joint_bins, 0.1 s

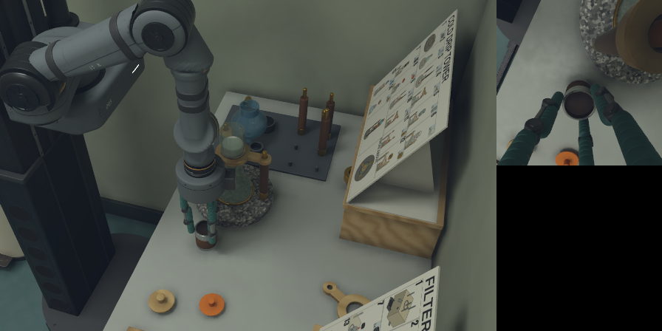R joints 75 -86 55 124 2 1 23, 390 -95 818, 0 0 -100, 24 97 0, 50. Torso joints 832. Camera 726 -842 1852, -21 67 -72, 95 30 0

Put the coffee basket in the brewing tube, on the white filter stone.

128 128 128 128 128 128 128 84 128
